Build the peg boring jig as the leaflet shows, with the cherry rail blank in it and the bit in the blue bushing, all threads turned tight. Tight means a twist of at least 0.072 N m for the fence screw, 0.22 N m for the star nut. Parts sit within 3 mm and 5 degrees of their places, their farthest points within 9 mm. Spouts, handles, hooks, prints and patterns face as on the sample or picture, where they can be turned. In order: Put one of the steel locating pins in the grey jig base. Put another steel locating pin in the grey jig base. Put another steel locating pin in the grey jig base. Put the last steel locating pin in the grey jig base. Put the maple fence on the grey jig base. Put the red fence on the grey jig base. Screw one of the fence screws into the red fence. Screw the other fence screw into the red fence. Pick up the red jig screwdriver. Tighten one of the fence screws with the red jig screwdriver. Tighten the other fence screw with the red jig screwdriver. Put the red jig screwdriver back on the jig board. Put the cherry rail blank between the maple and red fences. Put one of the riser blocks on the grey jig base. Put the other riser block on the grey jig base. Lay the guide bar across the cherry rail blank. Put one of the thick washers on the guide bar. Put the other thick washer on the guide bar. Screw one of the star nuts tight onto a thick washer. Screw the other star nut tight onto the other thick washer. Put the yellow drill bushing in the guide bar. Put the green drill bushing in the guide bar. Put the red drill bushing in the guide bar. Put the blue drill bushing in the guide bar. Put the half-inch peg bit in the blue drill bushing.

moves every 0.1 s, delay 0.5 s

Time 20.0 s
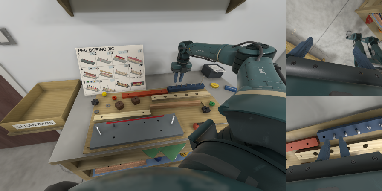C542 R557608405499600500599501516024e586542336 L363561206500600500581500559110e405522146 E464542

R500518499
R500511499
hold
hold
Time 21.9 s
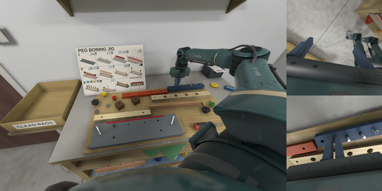C542 R557615405500600500599500516007e585544337 L363561206500600500581500559110e405522146 E464542

R462499461
R462499462
R462500462
R462500462
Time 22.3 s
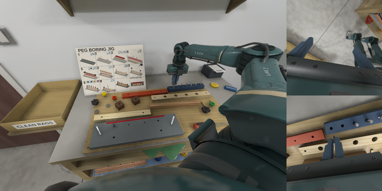C542 R548608396500600500599500516007e590542334 L363561206500600500581500559110e405522146 E464542

R462499462
R462499463e484494510
R463500463e481492511
R463500462
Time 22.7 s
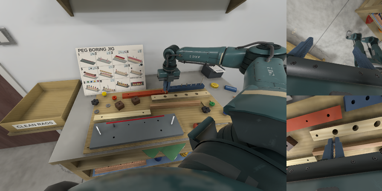C542 R533607380500600500599500516007e590541334 L363561206500600500581500559110e405522146 E464542

R463501462
R462502463500500501500
R462503463
R462502462
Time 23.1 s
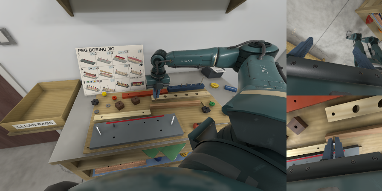C542 R517607364500600500599500516007e585540337 L363561206500600500581500559110e405522146 E464542

R462503462e457495511
R462503462
R463502462
R463503462
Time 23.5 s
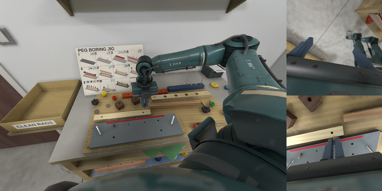C542 R501607348500600500599500516007e574538343 L363561206500600500581500559110e405522146 E464542

R464503465
R471504471
R480504480
R490503490
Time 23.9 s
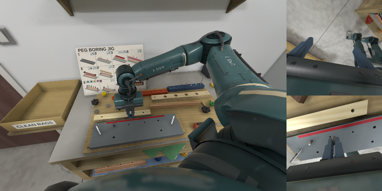C542 R485609332500600500599500516007e556536347 L363561206500600500581500559110e405522146 E464542

hold
R500500500
hold
hold
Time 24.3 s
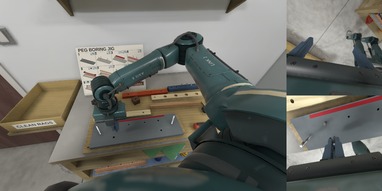C542 R471610317501600500599499516007e537537348 L363561206500600500581500559110e405522146 E464542

hold
hold
hold
hold
R501505501
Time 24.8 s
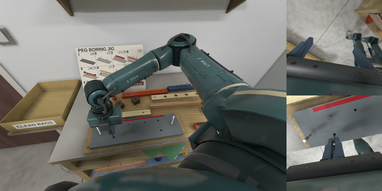C542 R468611315500600500599500516007e533538347 L363561206500600500581500559110e405522146 E464542

R501510501
R500510500
R500508499
R500506499
R500506500e499499500
R500506500
R501506500
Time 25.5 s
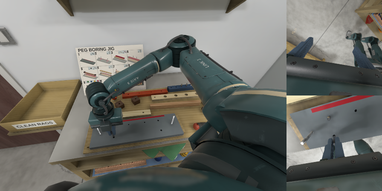C542 R468613315500600500599500516007e533539347 L363561206500600500581500559110e405522146 E464542

hold
hold
hold
R501502500
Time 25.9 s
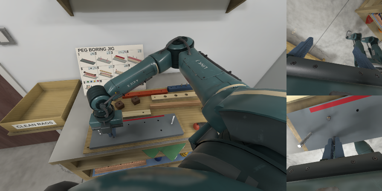C542 R468616315500600500599500516007e532540347 L363561206500600500581500559110e405522146 E464542

R500501500500500500510
R500500500
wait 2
R500499500
R500494500
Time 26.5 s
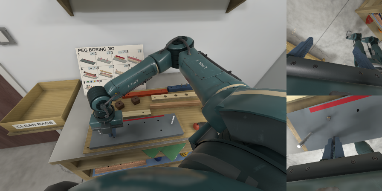C542 R468616315500600500599500516007e532540347 L363561206500600500581500559110e405522146 E464542

R500489500
R500488501
R500490501
R500494500
hold
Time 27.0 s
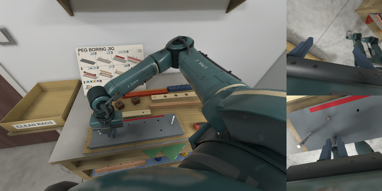C542 R468616315500600500599500516017e532540347 L363561206500600500581500559110e405522146 E464542

hold
R500500500500500500484
hold
hold
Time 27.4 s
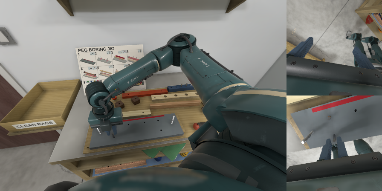C542 R468612315500600500599500516017e533538347 L363561206500600500581500559110e405522146 E464542

hold
hold
R500503500
R500505500
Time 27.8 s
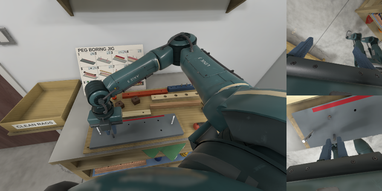C542 R468611315500600500599500516013e533537347 L363561206500600500581500559110e405522146 E464542

R500506500
R501506500500500499500
R502508500
R502511500
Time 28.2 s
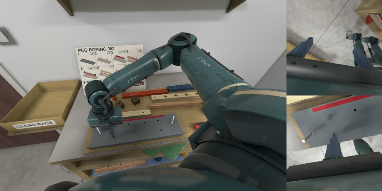C542 R468611315500600500599500516000e533537347 L363561206500600500581500559110e405522146 E464542

R502512500499500499500
R503513500
R503515500
R503515500
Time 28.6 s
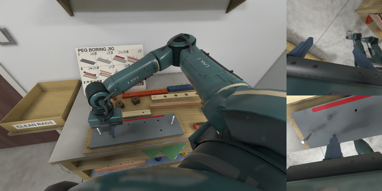C542 R468612315500600501599500516000e533538347 L363561206500600500581500559110e405522147 E464542

R503513500
hold
hold
R502502501
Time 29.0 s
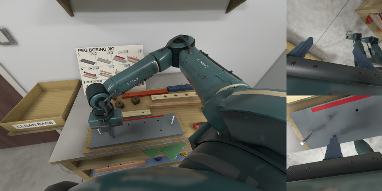C542 R468614315500600500599500516000e533539348 L363561206500600500581500559110e405522147 E464542

R504494503500501500500
R514487514500504501500
R527484524500506500524
R536490533500506500500e549493501
R539497537500506500500e552497498
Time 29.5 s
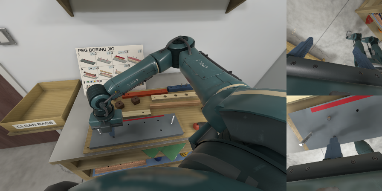C542 R468615315499600500599501516000e532540348 L363561206500600500581500559110e405522147 E464542

R541499538500506499500e550498494
R542499538501506499500
R541499538501506500500
R541499538500506500500
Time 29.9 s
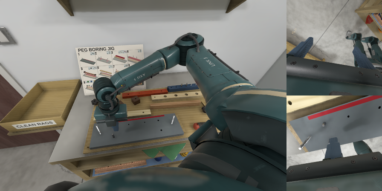C542 R474610320499600500599501511000e542538348 L363561206500600500581500559110e405522146 E464542

R541500538500506499500
R541500538500506499500
R540499538500506499500
R541499538500506500500e525502485
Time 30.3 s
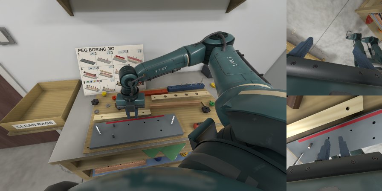C542 R491609336499600500600501502024e563537346 L363561206500600500581500559110e405522146 E464542

R541499538501506500500
R541500538501506500500
R541500538500506499500
R541499538500506499500
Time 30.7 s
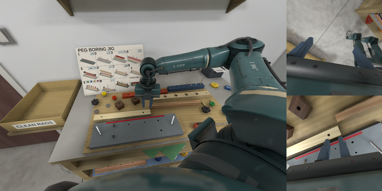C542 R508609352499600500600501494024e581540339 L363561206501600500581500559110e405522146 E464542

R541499538501506499500
R541499538501506500500
R541499538500506500500
R540500538500506499500
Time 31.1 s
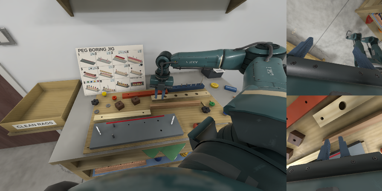C542 R525609368499600500599501485024e591541333 L363561206500600500581500559110e405522146 E464542

R540499538500506499500e490497507
R539499536501506500500e489496509
R532499530501505500500
R524501522501504499500
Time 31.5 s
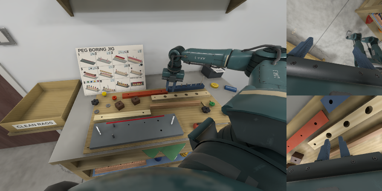C542 R543608385499600500597501476024e595543331 L363561206500600500581500559110e405522146 E464542

R512501512
hold
R500500501500500500500
hold
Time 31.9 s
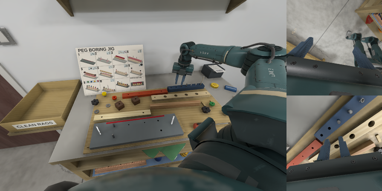C542 R560608400499600500595501468024e591542333 L363561206500600500581500559110e405522146 E464542

hold
hold
hold
R500509499
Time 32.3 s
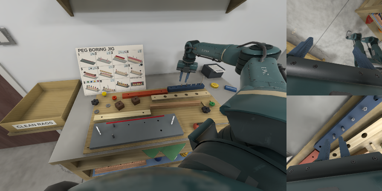C542 R566608406499600500593501465024e588542335 L363561206500600500581500559110e405522146 E464542

R499517499
R499521500
R500518500
R501511500
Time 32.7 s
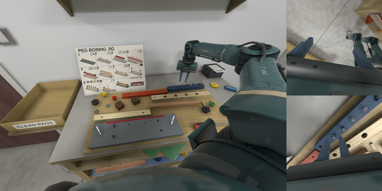C542 R566608407499600500593501464024e588542335 L363561206500600500581500559110e405522146 E464542

hold
hold
R499500500500500500476
hold
